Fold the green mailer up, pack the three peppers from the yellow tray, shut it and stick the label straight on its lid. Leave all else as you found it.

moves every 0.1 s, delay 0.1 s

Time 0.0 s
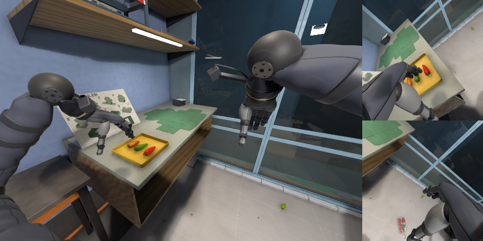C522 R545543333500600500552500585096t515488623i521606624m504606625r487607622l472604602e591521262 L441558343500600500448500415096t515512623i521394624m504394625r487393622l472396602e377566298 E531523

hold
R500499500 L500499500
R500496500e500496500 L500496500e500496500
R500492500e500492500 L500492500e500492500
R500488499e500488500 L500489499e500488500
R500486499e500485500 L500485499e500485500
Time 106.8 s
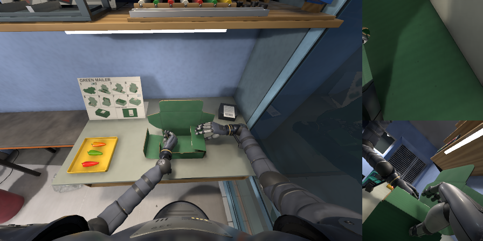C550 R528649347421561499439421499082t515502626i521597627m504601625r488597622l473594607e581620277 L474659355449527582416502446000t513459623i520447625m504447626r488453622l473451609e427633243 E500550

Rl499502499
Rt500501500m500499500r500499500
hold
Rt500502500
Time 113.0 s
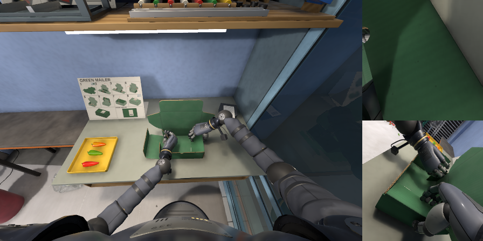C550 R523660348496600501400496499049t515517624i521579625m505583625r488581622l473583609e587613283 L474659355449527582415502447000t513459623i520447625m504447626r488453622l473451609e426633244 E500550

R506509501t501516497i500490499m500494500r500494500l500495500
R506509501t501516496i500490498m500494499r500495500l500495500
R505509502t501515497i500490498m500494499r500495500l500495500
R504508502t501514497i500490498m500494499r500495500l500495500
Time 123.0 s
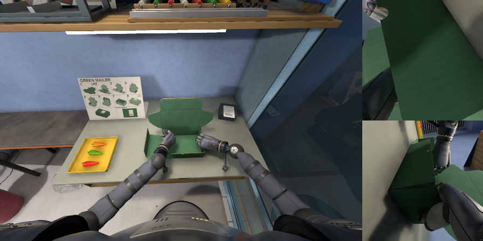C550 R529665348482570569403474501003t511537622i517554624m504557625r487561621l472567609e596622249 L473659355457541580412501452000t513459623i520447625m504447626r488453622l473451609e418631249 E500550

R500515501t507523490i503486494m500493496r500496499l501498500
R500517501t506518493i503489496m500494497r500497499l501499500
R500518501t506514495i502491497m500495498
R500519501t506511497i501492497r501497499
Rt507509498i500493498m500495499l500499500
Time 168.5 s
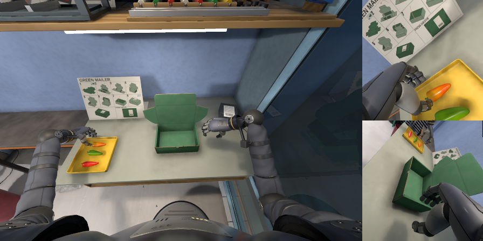C550 R538635340495598519403491521050t515514624i521579625m504580625r487580622l473582609e578627262 L363662347500600500503500400045t515483624i521423625m504423625r487423621l473420609e392618250 E500550

L500526500
L500517500
L501511499
hold
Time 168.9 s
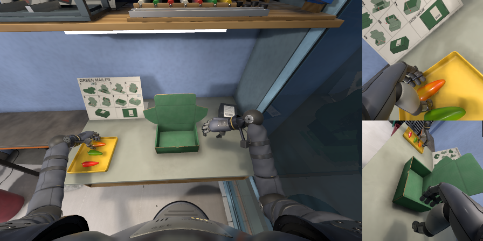C550 R538635340495598519403491521050t515514624i521579625m504580625r487580622l473582609e577627262 L363670348499600502504502400044t515483624i521423625m504425624r487423621l473420609e393619251 E500550

hold
hold
Lt500495500i500505500m500503501r500505500l500506500
hold
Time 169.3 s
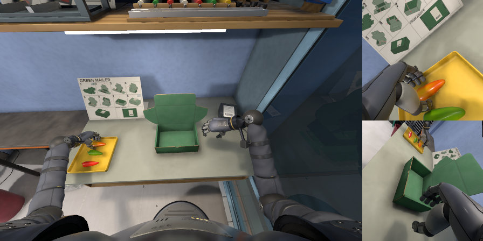C550 R538635340495598519403491521050t515514624i521579625m504580625r487580622l473582609e577627262 L363670348499600503504503400043t515483624i521423625m504425624r487423621l473420609e393619250 E500550

Li500504500m500503501r500505500l500506500
L500510498496500499500t500496500i500504500m500504501r500505500l500505500
Lt500496500i500504500r500504500l500505500
Lt500496500i500504500m500504500r500505500l500505500
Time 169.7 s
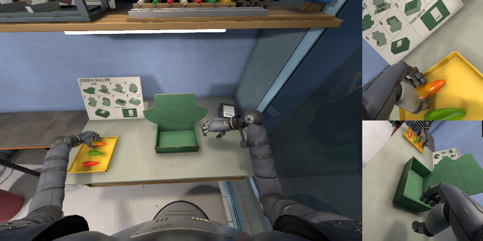C550 R538635340495598519403491521050t515514624i521579625m504580625r487580622l473582609e577627262 L363670348499600503504503400034t515477624i521430625m504427625r487430621l473429609e393619250 E500550

Lt500496500i500504500m500505500r500504500l500505500
Lt500496500i500504500r500504500l500505500
Lt500501500i500499500r500504500l500504500
Li500499500m500505500r500504500l500504500
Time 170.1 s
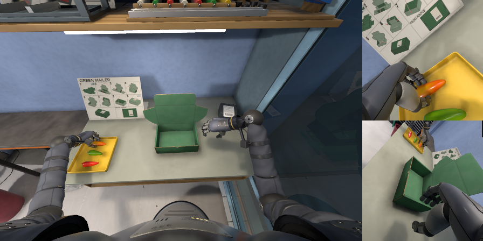C550 R538635340495598519403491521050t515514624i521579625m504580625r487580622l473582609e577627262 L363670348499600503504503400028t515474625i521433626m504430625r487435621l473435609e393619250 E500550

Lm500504500r500505500l499504500
Lm500505500r500505500l500504500
Lm500505500r500505500l500504500
Lm500505500r500505500l500505500
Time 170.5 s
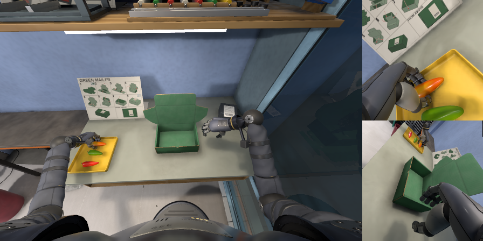C550 R538635340495598519403491521050t515514624i521579625m504580625r487580622l473582609e578627262 L363671347500600500504500400026t516475624i521432625m504435625r487441621l473440609e394619251 E500550

Lt500496500i500502500m500500499r500497500l500497500
Lt500491498i500504499m500500499l500495500
Lt500487497i500506499m500501499
Lt500489497m500503499
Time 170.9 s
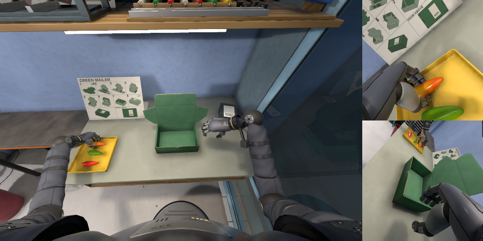C550 R538635340495598519403491521050t515514624i521579625m504580625r487580622l473582609e578627262 L363672347500600500504500400023t516472624i521434625m504435625r487440621l473438609e394619251 E500550

L500497500t500491498i500505499m500505499r500501500l500501500
L500489500m501506498
L502476498
L506464494
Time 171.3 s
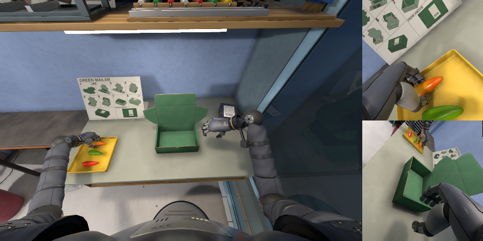C550 R538635340495598519403491521050t515514624i521579625m504580625r487580622l473582609e578627261 L363670347500600500504500400020t515471624i521435625m504436625r487440621l473438609e393618250 E500550

L507467493
L504482497
hold
hold
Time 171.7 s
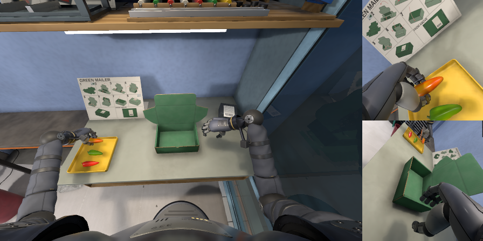C550 R538635340495598519403491521050t515514624i521579625m504580625r487580622l473582609e578627262 L365658345500600500504500400020t515471624i521435625m504436625r487441621l473439609e391617247 E500550

hold
hold
L521494500500507500500
L543488502500514500500
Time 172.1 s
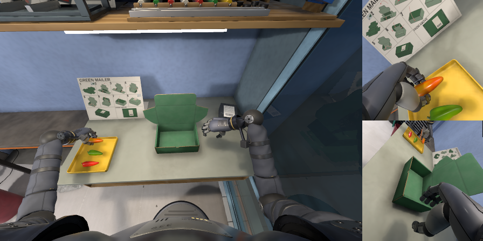C550 R538635340495598519403491521050t515514624i521579625m504580625r487580622l473582609e578627262 L366658345500600500503500400020t515471624i521435625m504436625r487441621l473439609e391617246 E500550

L552486503500516500500
L552486503500516500500
L552486503500517499500
L551486503500517499500
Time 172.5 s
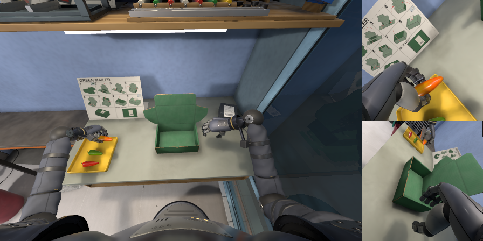C550 R538635340495598519403491521050t515514624i521579625m504580625r487580622l473582609e578627262 L388652346499600500479500402020t515471624i521435625m504436625r487441621l473439609e392618247 E500550

L551486503500517499500e507503511
L551486503500516500500t501491498i499505499
L552486503500516500500
L551487503500516499500
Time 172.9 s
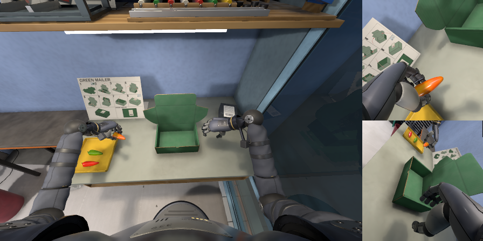C550 R538635340495598519403491521050t515514624i521579625m504580625r487580622l473582609e578627262 L410646347499600500456500410020t516471624i521435625m504436625r487441621l473439609e395619252 E500550

L551489503500516499500
L552491503500516500500
L553495503500515500500e517505522
L553497503500514499500e521505521
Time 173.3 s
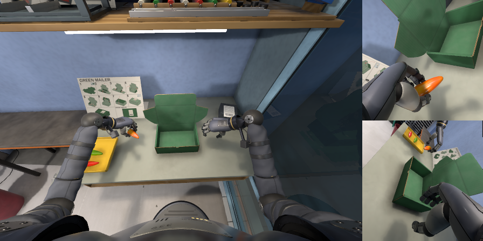C550 R538635340495598519403491521050t515514624i521579625m504580625r487580622l473582609e578627262 L433642349499600500436500423020t516471624i521435625m504436625r487441621l473439609e400620261 E500550

L553499503499514499500e522504521
L552499503500514500500
L553500502500514500500
L553500502500514499500
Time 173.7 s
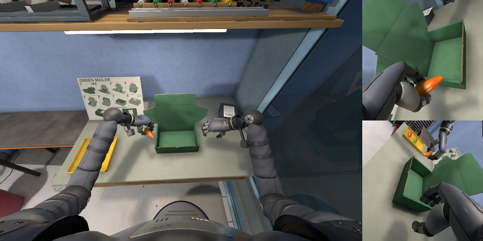C550 R538635340495598519403491521050t515514624i521579625m504580625r487580622l473582609e578627262 L455641350499600500421499439020t516471624i521435625m504436625r487441621l473439609e410622270 E500550

L553500503500514499500
L553500503500513500500
L553500503500513500500
L553500503500514499500
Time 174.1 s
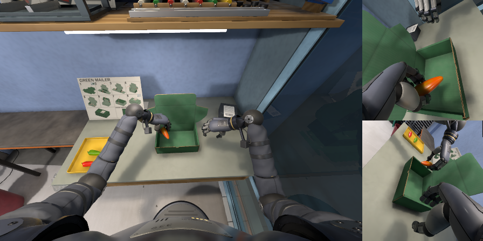C550 R538635340495598519403491521050t515514624i521579625m504580625r487580622l473582609e578627262 L478642351499600500410499456020t516471624i521435625m504436625r487441621l473439609e422620280 E500550

L552502503501514499500e517486527
L549508505501513500500e508480530
L536524508500509500500e508484523
L523539512500506499500
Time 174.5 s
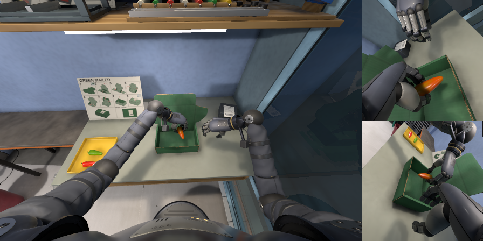C550 R538635340495598519403491521050t515514624i521579625m504580625r487580622l473582609e578627262 L500644353499600500403499475020t516471624i521435625m504436625r487441621l473439609e428614291 E500550

L510547513
L502548512
L499540507
L498529502
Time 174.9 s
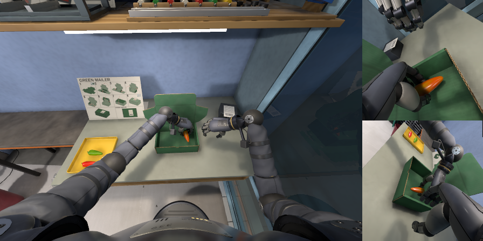C550 R538635340495598519403491521050t515514624i521579625m504580625r487580622l473582609e578627262 L504663358500600500402500478020t516471624i521435625m504436625r487441621l473439609e435614292 E500550

L499520500
L499514500500500500500
L500507500
hold
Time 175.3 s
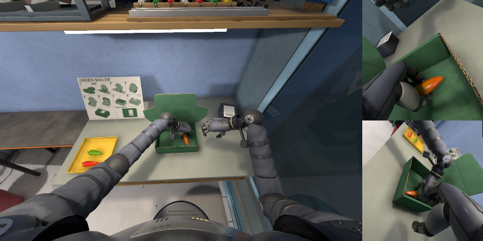C550 R538635340495598519403491521050t515514624i521579625m504580625r487580622l473582609e578627262 L504671358500600500402500478020t516471624i521435625m504436625r487441621l473439609e436615291 E500550

hold
hold
Lt500496499i500503499m500503499
Lt500501500i500501500m500501500
Lt500501500i500498500m500498500r500498500l500498500
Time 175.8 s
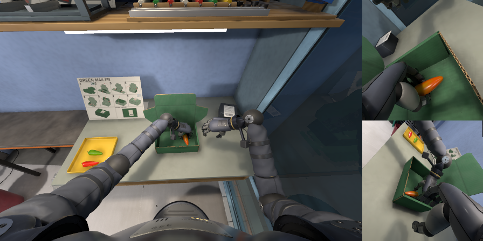C550 R538635340495598519403491521050t515514624i521579625m504580625r487580622l473582609e578627262 L504672358500600500402500478022t516472624i521435625m504436625r487441621l473439609e436615291 E500550

Lt500502500i500497500m500497500r500497500l500497500
Lt500503500i500496500m500496500r500495500l500495500
Lt500508500i500492500m500492500r500490500l500489500
Lt500510500i500490500m500489500r500484500l500487500
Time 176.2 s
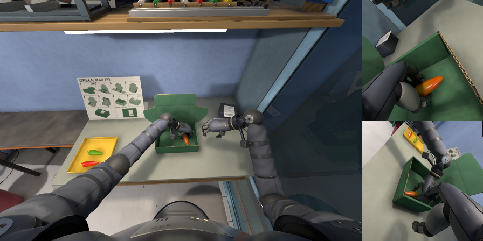C550 R538635340495598519403491521050t515514624i521579625m504580625r487580622l473582609e578627262 L504672358500600500402500478028t516475624i521431625m504432625r487436621l473434609e436615291 E500550

Lt499508500l500488500
Ll500492500
hold
hold
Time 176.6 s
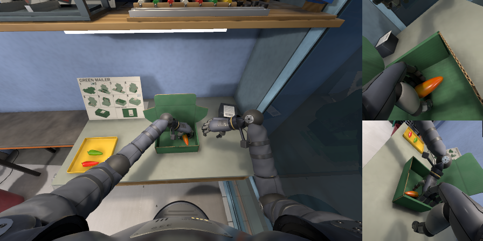C550 R538635340495598519403491521050t515514624i521579625m504580625r487580622l473582609e578627262 L504671358500600500402500478047t515484624i521422625m504422625r487422621l473419609e436615291 E500550

Lt500501500
L500492500
L500478500
L500464497t500501500i500499500m500499500r500499500l500499500
L500456492
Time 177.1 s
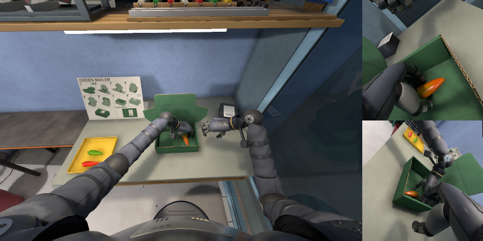C550 R538635340495598519403491521050t515514624i521579625m504580625r487580622l473582609e578627262 L504665358500600500402500478048t515485624i521422625m504422625r487422621l473419609e434614291 E500550

L497453488500499500500
L491454486500498500500
L479463487499496500500
L465477489499492500500
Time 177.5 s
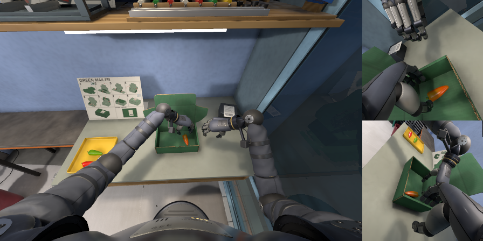C550 R538635340495598519403491521050t515514624i521579625m504580625r487580622l473582609e578627262 L502648354500600501403500477049t515485624i521421625m504421625r487421621l473418609e428614291 E500550

L455489490499490500500
L450496492500489500500
L450500493500489500500
L450501493499489500500
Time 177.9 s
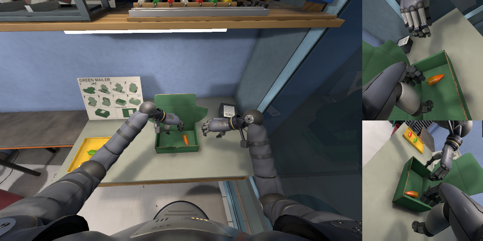C550 R538635340495598519403491521050t515514624i521579625m504580625r487580622l473582609e578627262 L482641349500600501408500462049t515485624i521421625m504421625r487421621l473418609e410615281 E500550

L451500493499489500500
L450500493500489500500
L450500493500489501500
L450500493500489501500
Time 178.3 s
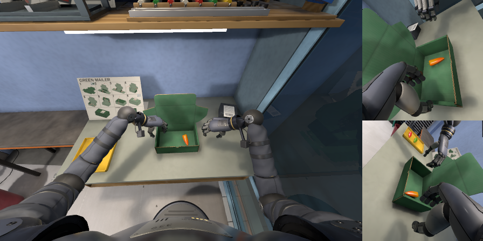C550 R538635340495598519403491521050t515514624i521579625m504580625r487580622l473582609e578627262 L460641346500600500415501447049t515485624i521421625m504421625r487421621l473418609e396613270 E500550

L451500493500489500500
L450501493499489500500
L450501494499488500500t500497500i500501500m500501500r500502500l500502500
L450501494500488500500t500493500i500504500m500502500e480489472
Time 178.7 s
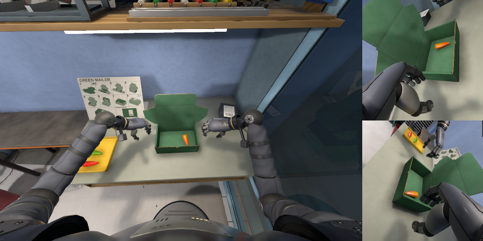C550 R538635340495598519403491521050t515514624i521579625m504580625r487580622l473582609e578627262 L442641344500600500424500435049t515485624i521421625m504421625r487421621l473418609e387610261 E500550

L450502493500488500500t500498500i500501500m500501500e482489472
L450504493500488501500t500494500i500503500m500502500e483488474
L451505493500487501500t500502500i500499500m500501500e485488476
L451505494500487501500e488488477
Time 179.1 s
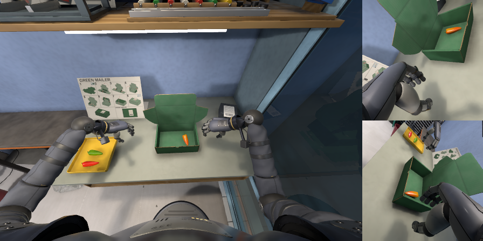C550 R538635340495598519403491521050t515514624i521579625m504580625r487580622l473582609e578627262 L417643341500600500439500421041t515480624i521424625m504423625r487423621l473420609e377604247 E500550

L451506494500487500500i500499500e490489479
L450506494500487500500e492490481
L450506494500487500500e493492483
L450505494500487500500e495493486
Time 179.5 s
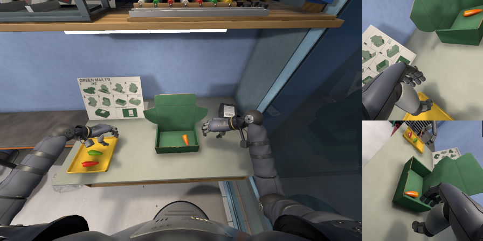C550 R538635340495598519403491521050t515514624i521579625m504580625r487580622l473582609e578627262 L396645338500600500456500410044t515483624i521423625m504423625r487423621l473420609e373600238 E500550

L451506493499487501500
L451506493499487501500
L451506494500487501500
L450505494500488501500
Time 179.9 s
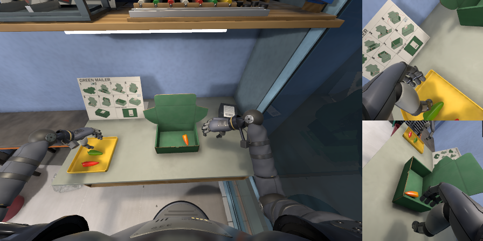C550 R538635340495598519403491521050t515514624i521579625m504580625r487580622l473582609e578627262 L375648335500600500474500404045t515483624i521423625m504423625r487423621l473420609e372597234 E500550

L461504495500490500500
L482502497
L497501499
hold
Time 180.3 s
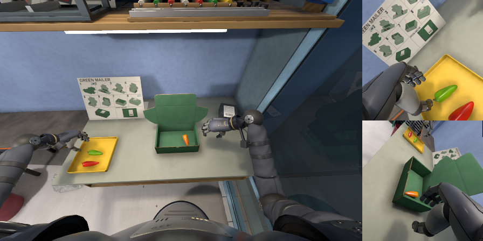C550 R538635340495598519403491521050t515514624i521579625m504580625r487580622l473582609e578627262 L362649334501600500485500401045t515483624i521423625m504423625r487423621l473420609e372597233 E500550

hold
hold
L502512500500499500500
L505524499
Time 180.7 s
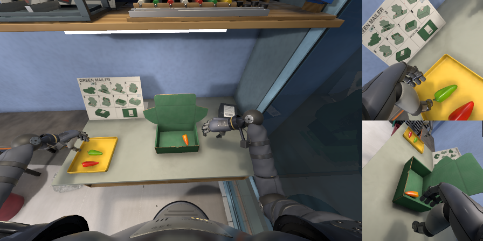C550 R538635340495598519403491521050t515514624i521579625m504580625r487580622l473582609e578627262 L362649334500600500485500401045t515483624i521423625m504423625r487423621l473420609e372597233 E500550

L506530499500498500500
L505529499
L504531499
L502531500
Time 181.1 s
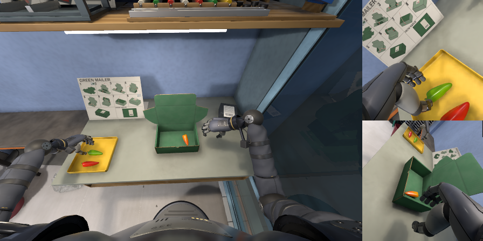C550 R538635340495598519403491521050t515514624i521579625m504580625r487580622l473582609e578627262 L364662333500600500487500401045t515483624i521423625m504423625r487423621l473420609e376603234 E500550

L500526500
L500518500
L500509499
hold
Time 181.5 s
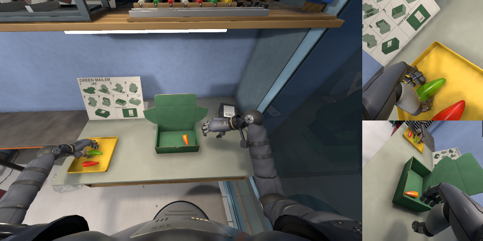C550 R538635340495598519403491521050t515514624i521579625m504580625r487580622l473582609e578627261 L364672334500600500487500401044t515483624i521424625m504424625r487423621l473420609e379606235 E500550

hold
Lm499499500
Lt500496500i500504500m500504500r500504500l500504500
Li500505500m500505500r500505500
Lt500496500r500505500l500504500
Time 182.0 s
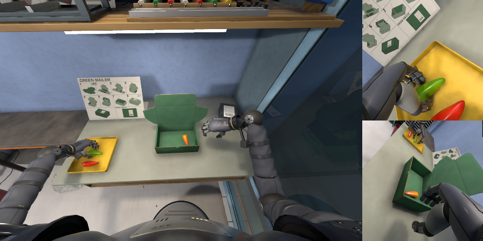C550 R538635340495598519403491521050t515514624i521579625m504580625r487580622l473582609e578627262 L364672334500600500487500401042t515482624i521424625m504425625r487425621l473422609e379606235 E500550

Lt500496500i500505500m500505500r500505500l500504500
Li500505500m500505500r500505500l500505500
Lt500496500i500505500m500505500r500505500
Lt500496500i500505500m500505500r500505500l500505500
